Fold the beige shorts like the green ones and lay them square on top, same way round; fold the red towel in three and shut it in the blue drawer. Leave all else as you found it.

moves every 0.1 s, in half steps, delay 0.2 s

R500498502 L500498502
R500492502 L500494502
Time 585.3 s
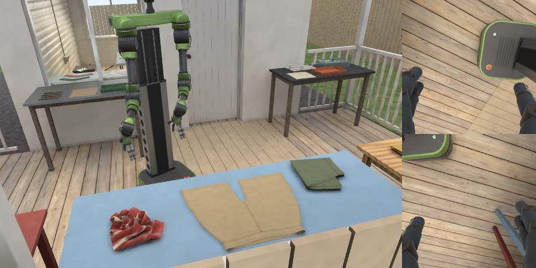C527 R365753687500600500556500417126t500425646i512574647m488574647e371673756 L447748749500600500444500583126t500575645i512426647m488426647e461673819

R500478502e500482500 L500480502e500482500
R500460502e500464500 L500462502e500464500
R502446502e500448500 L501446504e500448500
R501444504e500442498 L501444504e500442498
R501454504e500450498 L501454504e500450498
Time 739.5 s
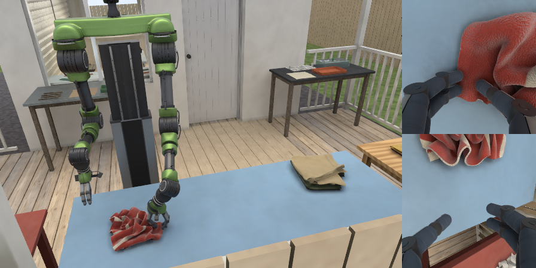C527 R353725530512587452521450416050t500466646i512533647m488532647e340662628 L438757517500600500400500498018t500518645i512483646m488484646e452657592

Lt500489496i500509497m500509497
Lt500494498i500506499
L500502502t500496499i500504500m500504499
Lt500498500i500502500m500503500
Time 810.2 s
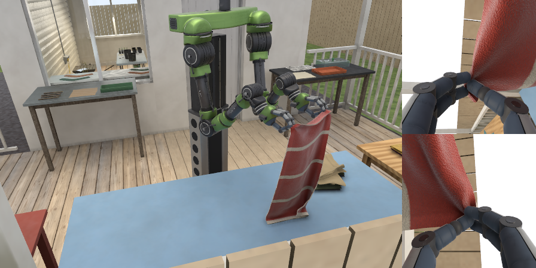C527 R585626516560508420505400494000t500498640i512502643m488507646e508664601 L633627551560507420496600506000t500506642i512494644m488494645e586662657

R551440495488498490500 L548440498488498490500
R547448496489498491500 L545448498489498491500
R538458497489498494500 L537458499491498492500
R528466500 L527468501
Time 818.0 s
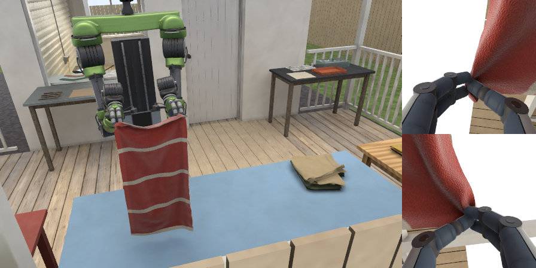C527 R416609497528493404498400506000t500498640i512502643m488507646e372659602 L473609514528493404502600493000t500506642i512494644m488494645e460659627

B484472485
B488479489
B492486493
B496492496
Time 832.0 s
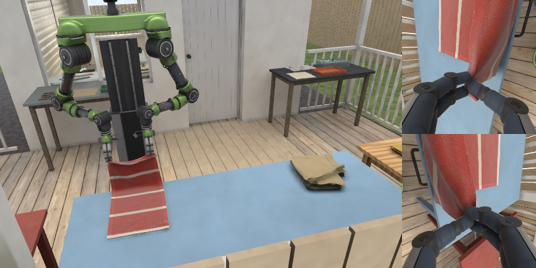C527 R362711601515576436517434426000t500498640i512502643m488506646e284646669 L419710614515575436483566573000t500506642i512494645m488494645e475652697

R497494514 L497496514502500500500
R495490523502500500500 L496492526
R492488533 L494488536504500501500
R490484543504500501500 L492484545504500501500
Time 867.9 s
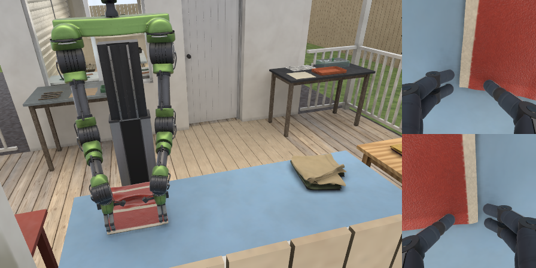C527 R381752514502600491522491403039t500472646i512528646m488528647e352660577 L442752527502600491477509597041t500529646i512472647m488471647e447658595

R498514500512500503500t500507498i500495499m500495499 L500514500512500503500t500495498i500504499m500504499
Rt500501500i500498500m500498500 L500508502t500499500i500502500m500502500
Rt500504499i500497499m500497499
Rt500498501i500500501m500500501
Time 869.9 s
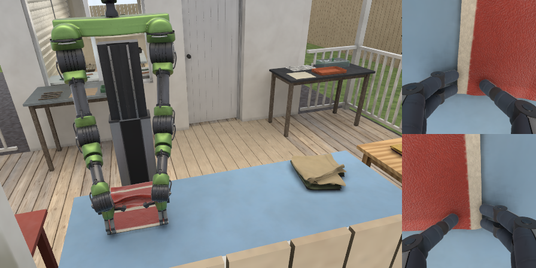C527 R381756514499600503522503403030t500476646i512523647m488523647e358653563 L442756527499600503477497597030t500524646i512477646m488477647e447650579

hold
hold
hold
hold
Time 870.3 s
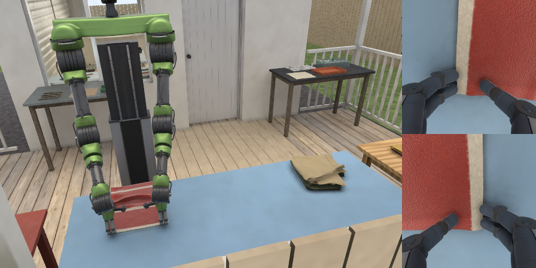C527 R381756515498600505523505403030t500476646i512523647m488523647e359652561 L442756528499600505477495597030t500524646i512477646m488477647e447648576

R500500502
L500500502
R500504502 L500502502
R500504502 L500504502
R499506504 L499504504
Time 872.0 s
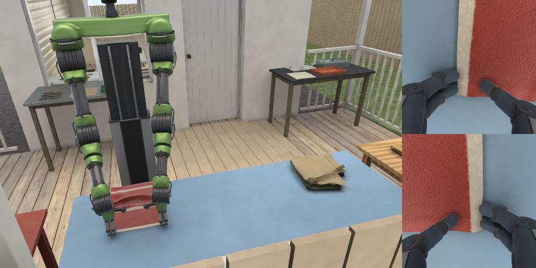C527 R381757515498600505522505403030t500476646i512523646m488523646e359650559 L442757527499600505477495597030t500524646i512478646m488477646e447645572

Lt500499500i500498501
hold
Li500499500m500501500
R499502506t500504499i500497500m500497500 Lt500496499i500503499m500503499
Rt500508497i500494498m500494498 L500500508t500492498i500506499m500506499
R498504508t500514495i500489497m500489497 Lt500488496i500510497m500510497
R498502508t500518493i500486495m500486495 L500500510t500484494i500513496m500513496
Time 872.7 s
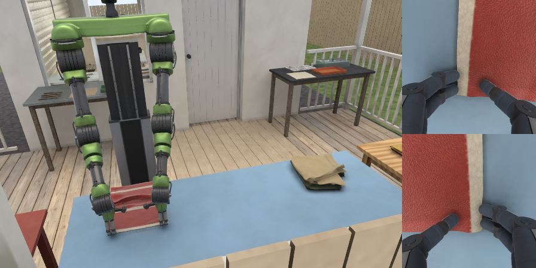C527 R381757515498600505522505403029t500477645i512522646m488523647e359650559 L442757527499600505477495597028t500523645i512478646m488478646e447645573

R498500508t500515494i500488496m500488496 Lt500487495i500511497m500511497
R498500508t500509497i500492498m500492498 L498500508t500493498
R498500508t500505499m500494499 L498500508t500497500i500504500m500504500
R498502508i500495499 L498500508t500498501i500503500
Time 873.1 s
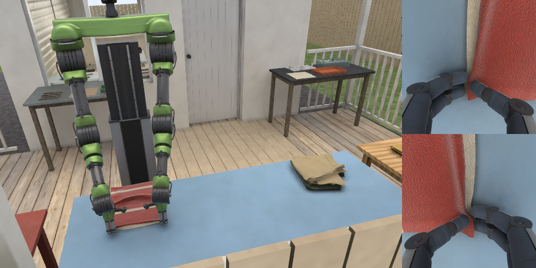C527 R381758515498600505522505403002t500492640i512511643m488512643e359651560 L442758528499600505477495597003t500509641i512489643m488489644e447647574

R498502508t500504499i500495499 L498500508
R498502508t500505499i500494499m500494499 L498502510
R496502509t500506498i500493498m500493498 Li500504499
R496504509t500509497i500491497m500491497 L500502510t500497500i500505499m500505499
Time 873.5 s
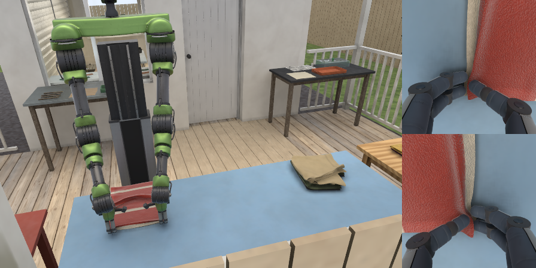C527 R381758516498600505522505403002t500492641i512511644m488512644e359651560 L441758528499600505477495597002t500508642i512489645m488489645e447647575

R496504509t500510495i500490496m500489496 L500500510t500495498i500507498m500507498
R496504509t500513494i500487495m500487495 L500502510t500492497i500510497m500510497
R495502511t500514492i500486494m500485494 L500502510t500489495i500512495m500512495
Rt500515492i500486494 L498502510t500487493i500514494m500514494
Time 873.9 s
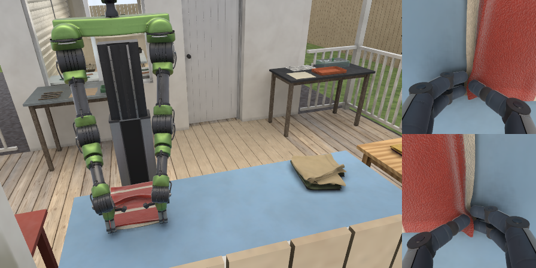C527 R381758516499600505523505403001t500493641i512510644m488512644e359652561 L441758529499600505477495597002t500508642i512490645m488489645e447648576

R497504512i500486494m500485494 L497502512t500485492i500515493m500515493
Rt500515492 Lt500484491i500516493m500516493
R498502510 L500502510t500483491m500516493
Ri500486494 L500502510
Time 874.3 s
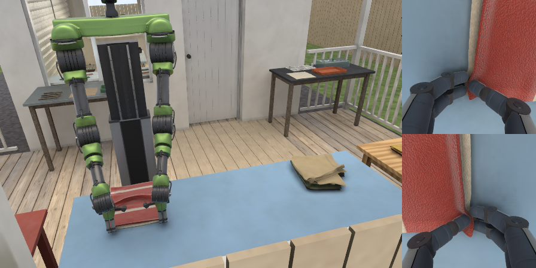C527 R381758517498600505522505403000t500493641i512509644m488511644e358653562 L441758530499600505477495597000t500508642i512491645m488490645e447649577

Lm500516493
R496504507
hold
hold
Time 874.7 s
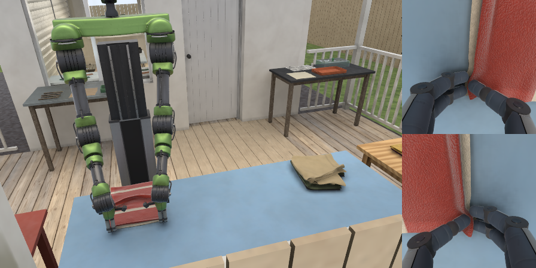C527 R381758517498600505522505403000t500493641i512509644m488511644e358653563 L441758530499600505477495597000t500508642i512491645m488491645e447650579

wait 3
R496498507498500500500 L501496506498500500500
R496490509496500499500 L500490508494500499500
R495480511492498498500 L500480510490500498500
R497470512487498495500t500516492 L499470512486500497500i500516492
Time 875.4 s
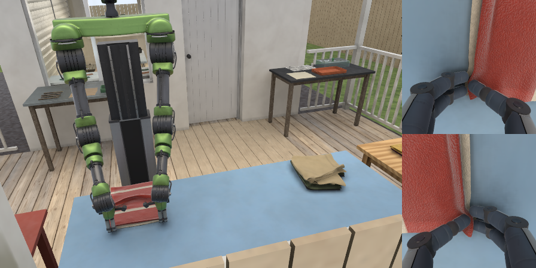C527 R380758517499600504522504403000t500493641i512509644m488510644e358653564 L441757530499600505477495597000t500508642i512491645m488491645e447650579

R496460516483498494500i500485493m500486494 L498460516481500494500t500482491
R496452518479500493500 L498452518479500493500m500516493
R495446521477500495500m500485494 L495446523477500495500
R495446523477500495500 L494446525477500495500i500517492m500516492
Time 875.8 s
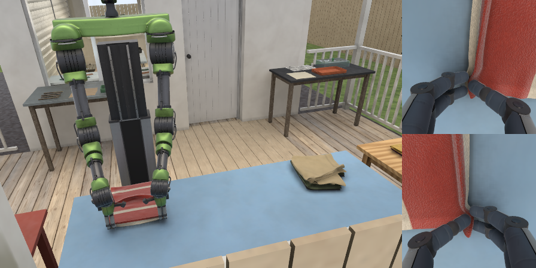C527 R380754519500600499523499403000t500494641i512509645m488510644e354658573 L441754531500600499477501597000t500508642i512491645m488491645e447657591

R494446525477500495500m500485493 L494446527475500494500t500482490
R494448527477500495500t500516492i500484493m500485493 L495448530477500495500
R493448529477500495500 L495448530477500495500
R493450531477500495500 L495450532477500495500
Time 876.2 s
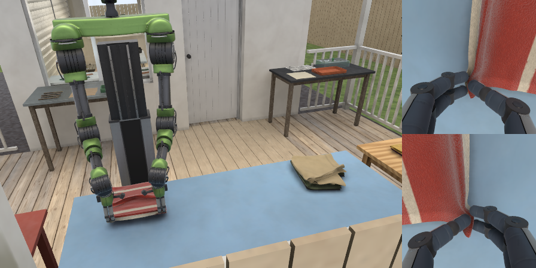C527 R380746521503599487523486404000t500494641i512509645m488510645e348663587 L440746534503599487478514596000t500507642i512491645m488491645e446662607

R493452531477500495500 L494452534477500495500
R492454533479500495500 L494454536477500495500
R492456535479500495500 L491456537479500495500
R491456537479500495500i500483492 L491456537479500495500
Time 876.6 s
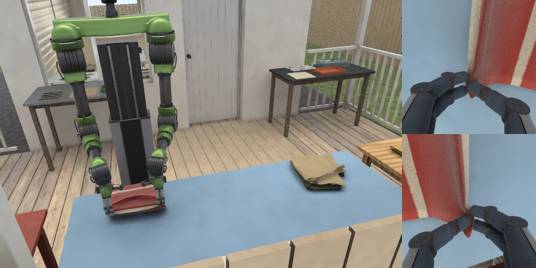C527 R379739525506597475522474406000t500494641i512510645m488510645e343665600 L439739538506597475478526594000t500507642i512490645m488491645e447665621

R491458539479500495500m500484492 L491458539479500495500
R491460541479500495500 L493460541479500495500
R491464541481500496500 L493464541481500496500
R491468537482500496500 L493468537484500496500
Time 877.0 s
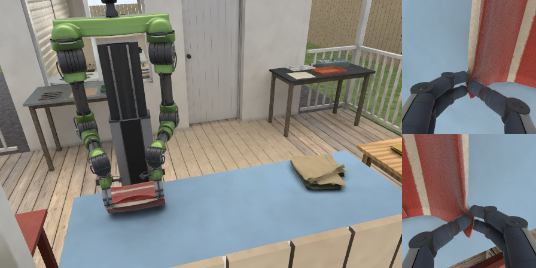C527 R378732530508593464522463410000t500494641i512510645m488510645e337665611 L438732543508593464479537590000t500507642i512490645m488491645e448665633

R493474531486500497500 L493474531486500497500
R495480523490500498500 L495480523490500498500
L496488516
Rt500516492
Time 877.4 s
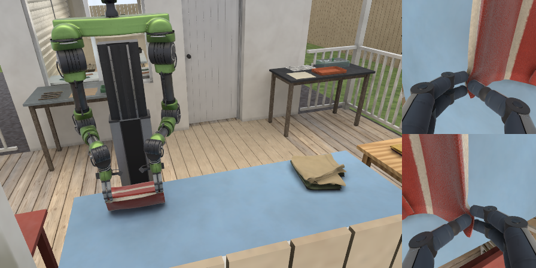C527 R376727536510589455521454414000t500495641i512510645m488510645e332664620 L437727549510589455480546587000t500507642i512490646m488491645e450664643

hold
hold
hold
Rt500516491
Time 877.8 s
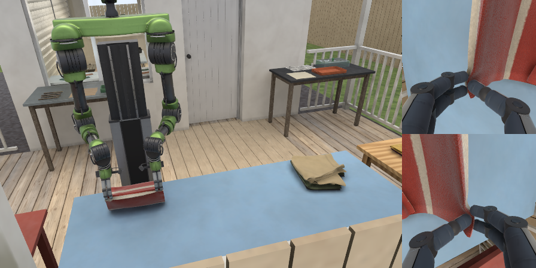C527 R376725537511588453521452415000t500495641i512510645m488510645e330663623 L437725551511588453480548585000t500507642i512490646m488491645e451664646

hold
L502502502
hold
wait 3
B496500500
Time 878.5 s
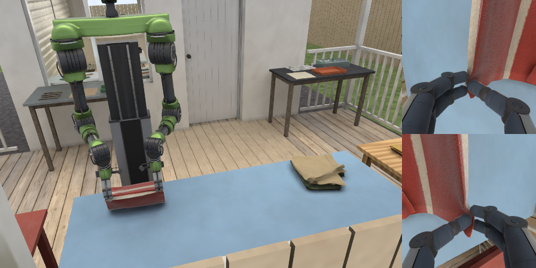C527 R376725537511588453521452415000t500495641i512510646m488510645e330663623 L437726551511588453480548585000t500507642i512490646m488491645e451664646

B484500500
R499498504 L499498504 B468500500
B453500499
B445500499
B443500499
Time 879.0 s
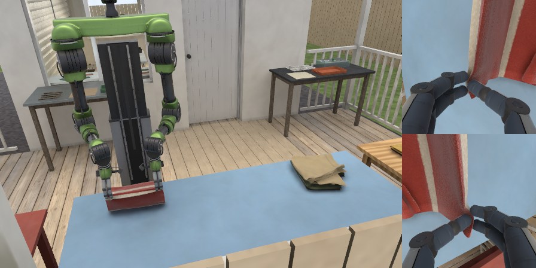C527 R375726541511588454521453414000t500495641i512510646m488510645e329663629 L436726555511588454480547586000t500507642i512490646m488491645e450664652

B450500500
B462500500
B479500500
hold
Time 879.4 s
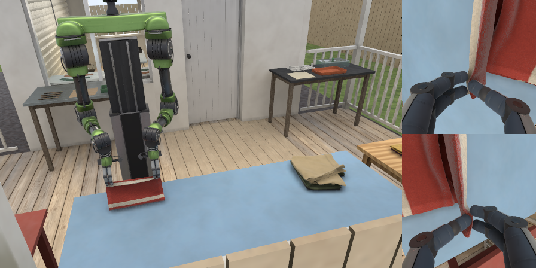C527 R369725567511587453520452415000t500495641i512510646m488510645e324663651 L430725580511587452481549585000t500507642i512490646m488491645e445664674

hold
hold
hold
L497496512498500500500
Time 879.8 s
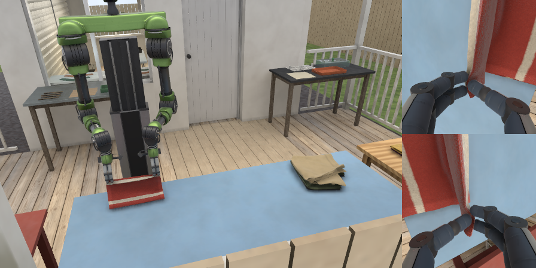C527 R368725570511588453520452415000t500495641i512510646m488510645e323663655 L429726583511588453480548585000t500507642i512490646m488491645e443664678

hold
hold
hold
hold
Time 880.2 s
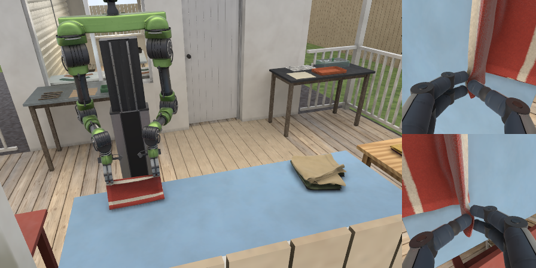C527 R368725570511588453520452415000t500495641i512510646m488510645e323663656 L429726583511588453480548585000t500507642i512490646m488491645e444664679

hold
hold
hold
hold
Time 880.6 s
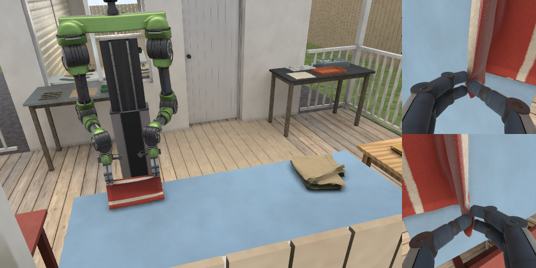C527 R368725570511588454520452415000t500495641i512510646m488510645e323663656 L429726583511588453480548585000t500507642i512490646m488491645e443664679

R498500508498500500500 L498500508498500500500
R497504512494500499500 L497504512494500499500
R498510520490500498500 L497510522490500498500
R496516528486500497500 L495514530486500497500
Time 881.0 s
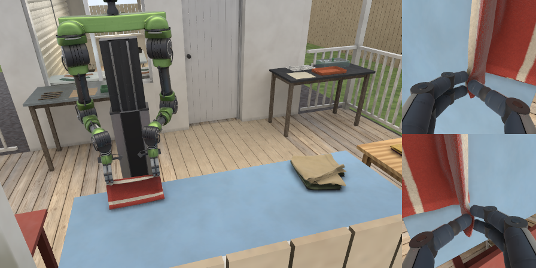C527 R368725570511588453520452415000t500495641i512510646m488510645e323663656 L429726584511587453480549585000t500507642i512490646m488491645e444664679

R494520534482500496500 L494518537482500496500
R493524539480500496500 L494522544480500496500
R493526541477500493500 L492526545479500495500
R493528541477500493500 L494528546479500495500
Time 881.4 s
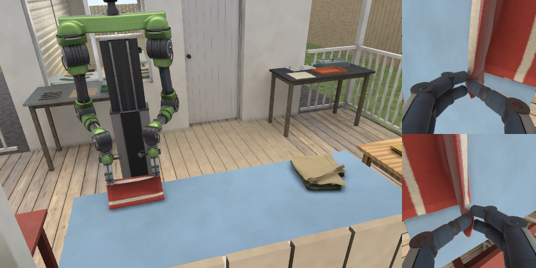C527 R368727573512585448520447418000t500495641i512510646m488510645e319662660 L428727587512584448481554582000t500507642i512490646m488491645e446663685

R491532541477500493500 L492532543479500495500
R491534541479500495500 L493534541479500495500
R489536539479500495500 L491536539479500495500t500483491
R489536539480500496500 L491536539479500495500
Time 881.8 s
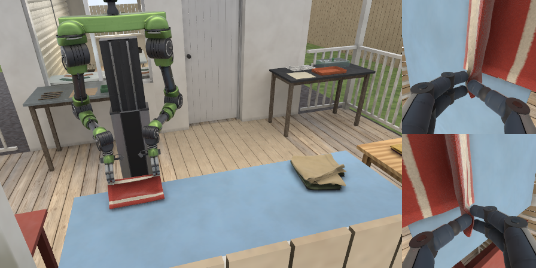C527 R367731579514578439518437424000t500495641i512510646m488510645e311658667 L427732593515578439482563576000t500507642i512490646m488491645e451660693

R490538537480500496500 L492538537480500496500
R492540535481500494500 L492540537480502498500m500517492
R492542533481500494500 L492542533482502498500
R493544531483500494500 L494544534482502496500
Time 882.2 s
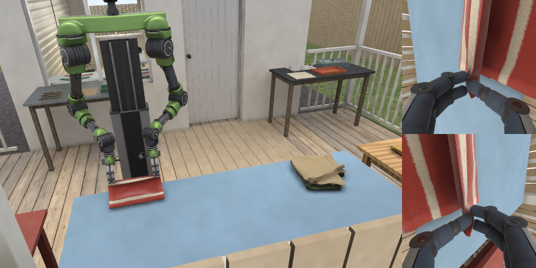C527 R366736584516571432516430431000t500495641i512510646m488510645e303655669 L426736598517571432484570569000t500506641i512490646m488491645e459657697

R493544529482500496500 L493544529482500496500
R492544527484500496500t500515492 L494544527484500496500
R493542523486498497500 L495542523486500497500
R494538517490498498500 L496538520488500497500
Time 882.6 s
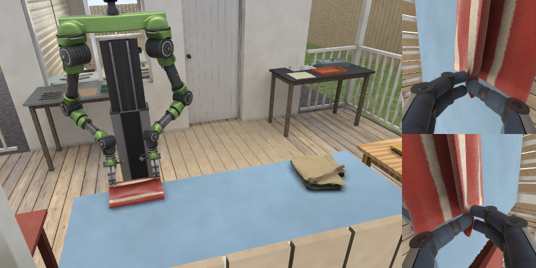C527 R365742589517564425514423438000t500495641i512510646m488510645e296654665 L425742603517564425486577562000t500506641i512490646m488491646e466656695

R497532514492498498500 L497532514
R498524510494500499500 L497524512494500499500
hold
R499508504 L501508504
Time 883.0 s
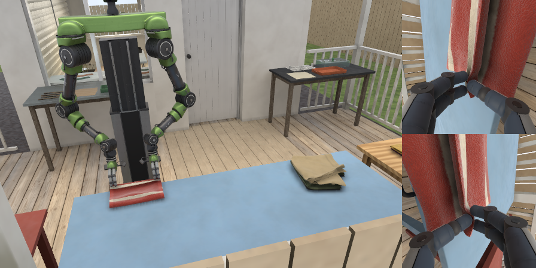C527 R364749592519557420513418444000t500496641i512510646m488510645e293654659 L424749607519557420487582556000t500506641i512490646m488491646e470656690

hold
hold
hold
hold
